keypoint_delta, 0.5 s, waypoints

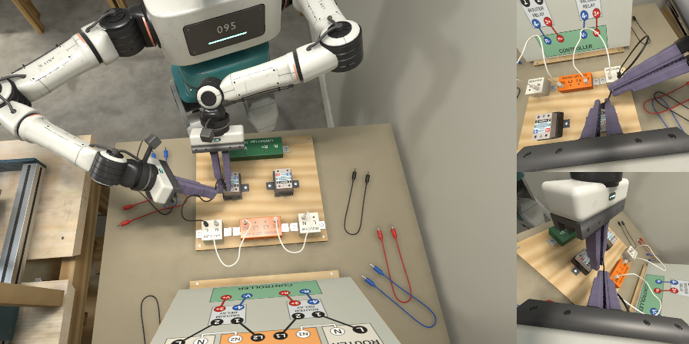R -142 800 296, 70 71 5, 49 -43 -76, 2. L -109 827 326, 4 84 -54, -100 1 -7, 11. Base. Camera 930, -2 91 40, 100 2 0

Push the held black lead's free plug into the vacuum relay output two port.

R500500500498501504502498497 L501506499509500503488500501 B500500500
